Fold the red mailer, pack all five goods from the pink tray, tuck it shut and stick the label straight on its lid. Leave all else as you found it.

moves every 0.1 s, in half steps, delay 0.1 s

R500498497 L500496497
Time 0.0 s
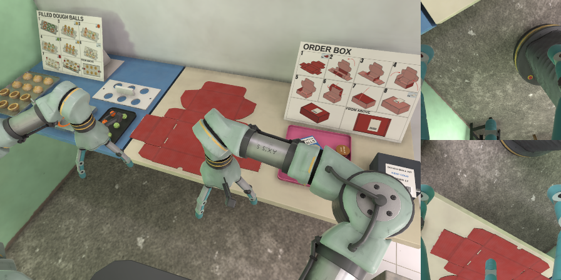C549 R496651338500600500405500530142t500418647i571541647m429541647e553594296 L406656375500600500596500470142t500582647i571459647m429459647e346611340

hold
hold
hold
L503498497
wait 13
R503496497t500501500i499500500m501500500 L500496497t500499500i499501500m501501500
R503490497t500509500i492496500m508496500 L500488497t500491500i492505500m508505500
R503484497t500512500i490494500m510494500 L500482497t500488500i490506500m510506500
R500484497t500511500i491494500m509494500 Lt500489500i490505500m510505500
Rt500508499i491495499m509495499 Lt500492500i491505500m509505500
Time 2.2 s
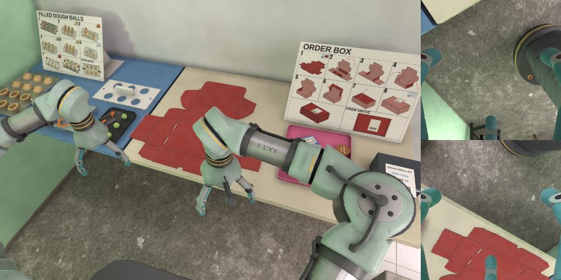C549 R496650338500600500405500530125t500430647i561535647m439535647e552593296 L406654375500600500595500470125t500571647i561465647m439465647e346610340

Rt500506500i491495500m509495500 Lt500494500i490505500m510505500
Rt500505500i491495500m509495500 L501496499t500495500i490506500m510506500
Rt500506500i490494500m510494500 Lt500495500i491506500m509506500
Rt500507500i490494500m510494500 Lt500493500i490506500m510506500
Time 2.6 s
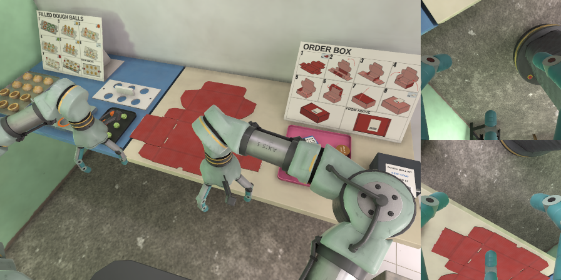C549 R496649338500600500405500530104t500437647i550529647m450529647e552593296 L406654375500600500595500470103t500563647i550471647m450471647e346609340

Rt500508500i490494500m510494500 Lt500492500i490506500m510506500
R501498496t500508500i490494498m510494498 L501496496t500492500i490506499m510506499
R503496494t500508500i490494494m510494494 L503494494t500492500i490506494m510506494
Rt500508500i490494491m510494491 Lt500492500i489506490m511506490
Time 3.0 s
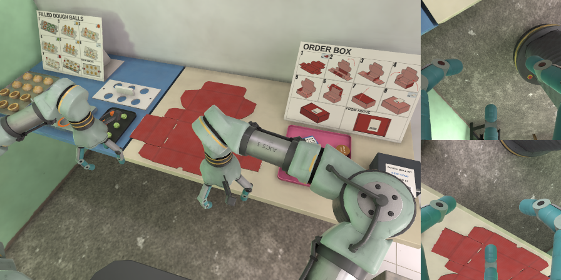C549 R496649337500600500405500530077t500447647i538522645m462522645e552593296 L406654375500600500596500470078t500554647i538478645m462478645e346609340

Rt500508500i489493488m511493488 Lt500491499i489506487m511506487
Rt500511494i490494491m510494491 Lt500489495i490505491m510505491
Rt500512491i497498495m503498495 Lt500488491i497502495m503502495
Rt500512488i497499498m503499498 Lt500488489i497502499m503502499
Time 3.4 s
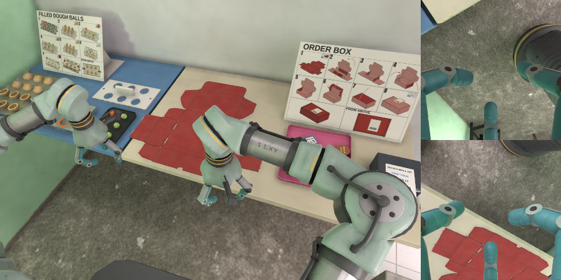C549 R496649337500600500405500530050t500460642i526515633m474515633e553593296 L406654374500600500596500470051t500540642i526485633m474485633e346609340

Rt500512491 Lt500488490
Rt500509499i492496497m508496497 Lt500490497i493504497m507504497
R500498497t500498502i499499500m501499500 Lt500502501i499500500m501500500
R499498496500498503500t500498498 Lt500502499
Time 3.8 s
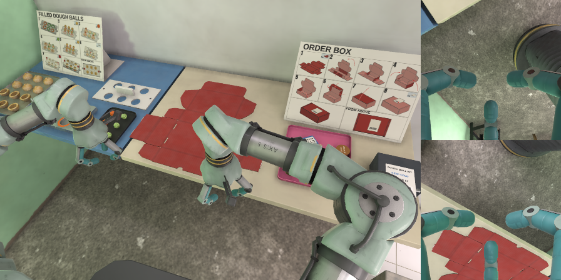C549 R496649337500600500405500530039t500469637i522513632m478513632e553593296 L406654374500600500595500470039t500531636i522487632m478487632e346609340

R494500494499496504500t500500496 Lt500501497
R490502493498494507500t500503497 Lt500497497
R486504491497490511500t500501500i498499499m502499499e504510501 Lt500498499i496503498m504503498
R480504488495488515500t500505498i490494495m510494495e506508500 Lt500493497i488507493m512507493
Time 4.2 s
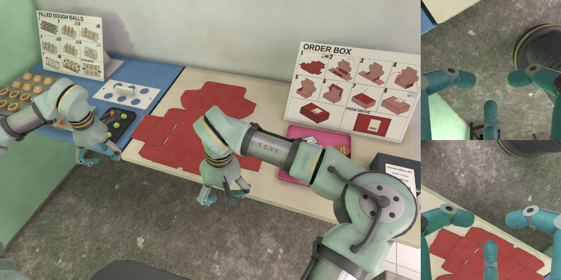C549 R494650337496600499404497527040t500470633i524514632m476514632e553594296 L406654374500600500595500470040t500529632i523486633m477486633e346609340

R478504485495486518500t500502500i500501500m500501500e507508499 Lt500499500i501500500m499500500
R473504484495484521500t500501500i503502501m497502501e507512499
R468504484495482527500e510518499
R464502482495480530500e510518499
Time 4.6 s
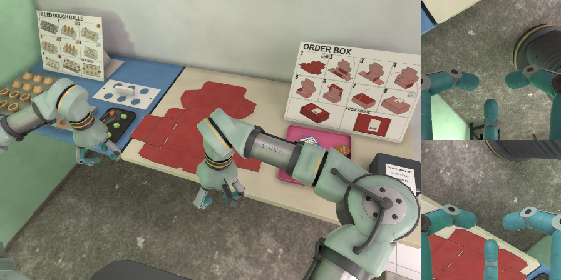C549 R489651334484599495403485518038t500472633i523514632m477514632e555596295 L406654374500600500596500470038t500528632i523487632m477487632e346609340

R459498481497480534500e513522499
R455494479496478537500e514522497
R449490479496478542500e514524497
R448486481498480547500e516526496
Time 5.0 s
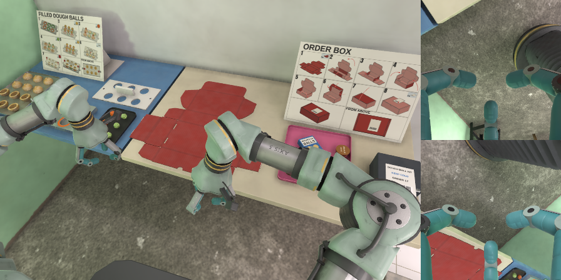C549 R481650331465593489406465506040t500472633i524514632m476514632e557599294 L406654374500600500596500470040t500528632i524486632m476486632e346609340

R447480482500482550500e517528495
R445472483502484554500e520534495
R445462486505486557500e519532493
R445456492504492559500e520534492
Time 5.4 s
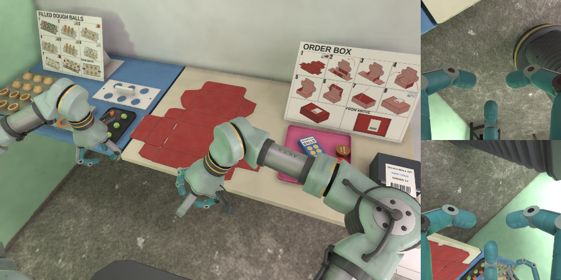C549 R469645329436576485424435495040t500472633i524514632m476514632e560603293 L406654374500600500595500470040t500528632i524486632m476486632e346609340

R449448499506496561500e520536492
R455440508507502562500e521540491 L500496497
R463434516510508562500e521538488
R473432526510514562500e523542486
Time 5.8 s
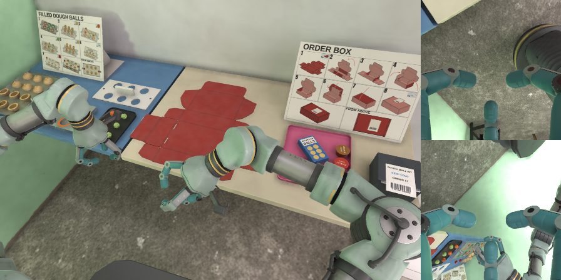C549 R460634331413548489452412492040t500472633i524514632m476514632e564609291 L406654374500600500595500470040t500528632i524486632m476486632e346609340

R482428536512522561500e522540485
R496428548510528560500e523542483
R510432560509536555500e522540482
R525440573507542551500e522544482
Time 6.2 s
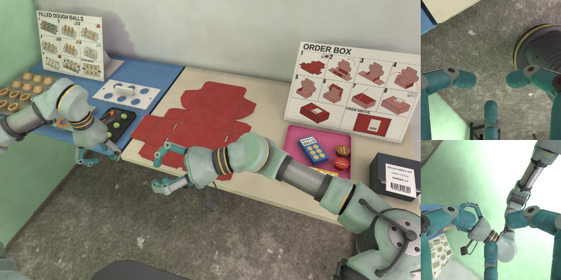C549 R459623339402520504480402491040t500472633i524514632m476514632e568615288 L406653374500600500596500470040t500528632i524486632m476486632e346609340

R539452581505548545500e520542481
R553468587501554538500e520546481
R569486592495560532500e519546476
R582504591491562525500e520542475 Le504496501
